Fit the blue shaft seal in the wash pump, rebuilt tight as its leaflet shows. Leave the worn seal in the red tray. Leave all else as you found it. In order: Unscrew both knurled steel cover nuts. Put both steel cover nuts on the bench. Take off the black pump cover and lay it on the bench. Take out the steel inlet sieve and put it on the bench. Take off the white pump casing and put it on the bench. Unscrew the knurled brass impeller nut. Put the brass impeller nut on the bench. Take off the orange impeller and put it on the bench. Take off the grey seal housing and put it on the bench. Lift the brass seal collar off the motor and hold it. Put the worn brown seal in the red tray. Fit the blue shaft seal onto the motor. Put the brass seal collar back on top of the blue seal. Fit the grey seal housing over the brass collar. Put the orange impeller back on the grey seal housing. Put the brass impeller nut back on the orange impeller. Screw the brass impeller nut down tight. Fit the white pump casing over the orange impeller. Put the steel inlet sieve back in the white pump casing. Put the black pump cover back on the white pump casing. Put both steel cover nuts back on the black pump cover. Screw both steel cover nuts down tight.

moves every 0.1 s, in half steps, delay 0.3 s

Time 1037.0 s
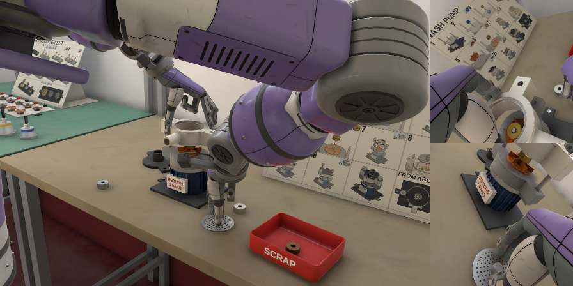C519 R502600417500600499494501600025t515527624i523567625m506567625r490540566e535513336 L486565454502600496403501476084t515502625i523401627m506405626r490457556e391496469

hold
L500502500500506500500
L498502499t499477501m501514499
L498504499500500500500
L498504499500496500500
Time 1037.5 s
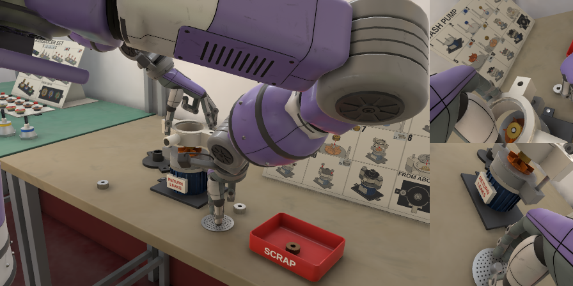C519 R502600417500600499494501600025t515527624i523567625m506567625r490540566e535513336 L486566454502600496402501479084t516502625i523401627m505405626r490457556e391496469

L499502497500494500500
L499500497500494500500
L499500497500494500500
L499502497499494502500
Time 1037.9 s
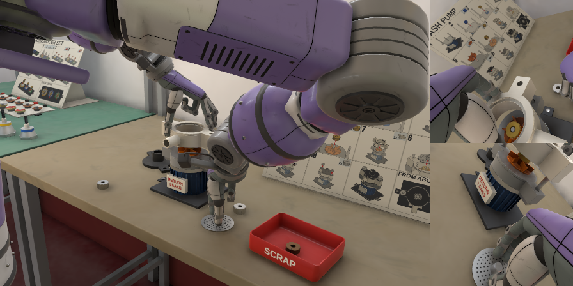C519 R502600417500600499494501600025t515527624i523567625m506567625r490540566e535513336 L486566454502600496403501476084t515502625i523401627m506405626r490457556e391497469

L501502498
L500502500502500501500
L500502500502504501500
L500502500500506500500
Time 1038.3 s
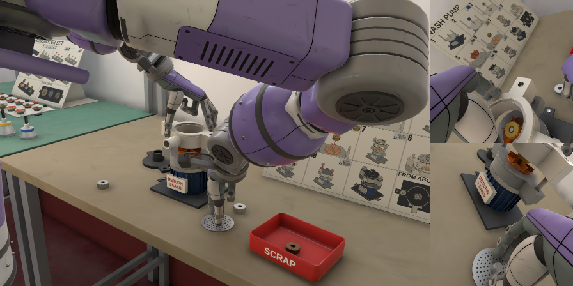C519 R502600417500600499494501600025t515527624i523567625m506567625r490540566e535513336 L486567454502600496404500473084t512502625i523402627m506405626r490457556e392497469

hold
hold
L498502499
hold
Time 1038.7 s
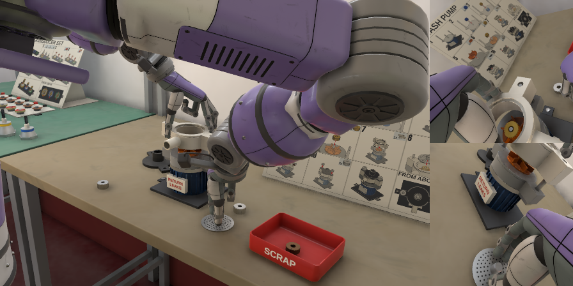C519 R502600417500600499494501600025t515527624i523567625m506567625r490540566e535513336 L486567454501600496403501476084t514502625i523402627m506405626r490457556e392497469

hold
hold
hold
L500500500t502477501m501515499
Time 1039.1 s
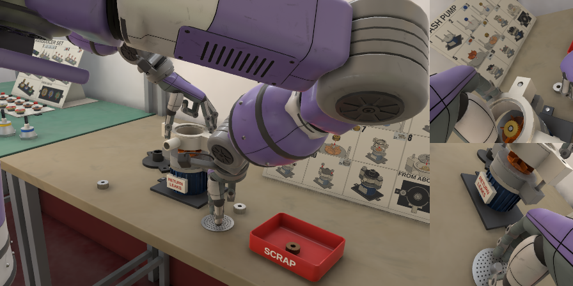C519 R502600417500600499494501600025t515527624i523567625m506567625r490540566e535513336 L486568454502600496403501476084t514502625i523402627m506405626r490457556e392498469

L501502498
L501502498500498500500
L500502500500496500500
L500500500500496500500
L500500500500496500500
L500500500500500500500
L498500499500502500500
